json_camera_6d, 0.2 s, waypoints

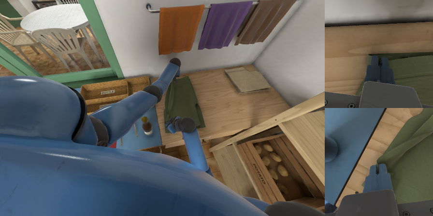R 35 111 732, -38 13 92, 67 -65 37, 3. L 88 -260 955, 2 15 99, 100 4 -2, 5. Base. Head 22 60. Camera 1537, 0 -50 -87
{"right": {"position": [0.035, 0.111, 0.732], "rotation": [-0.643, -0.750, -0.155, 0.666, -0.648, 0.369], "gripper": 0.003}, "left": {"position": [0.088, -0.260, 0.955], "rotation": [0.043, -0.989, 0.144, 0.999, 0.040, -0.021], "gripper": 0.005}, "base": [0.000, 0.000, 0.000], "head": [0.383, 1.046]}

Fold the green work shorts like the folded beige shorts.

{"right": {"position": [0.057, 0.091, 0.706], "rotation": [-0.549, -0.827, -0.120, 0.768, -0.556, 0.316], "gripper": 0.002}, "left": {"position": [0.096, -0.268, 0.944], "rotation": [0.040, -0.990, 0.136, 0.999, 0.038, -0.021], "gripper": 0.002}, "base": [0.000, -0.001, 0.000], "head": [0.371, 1.029]}
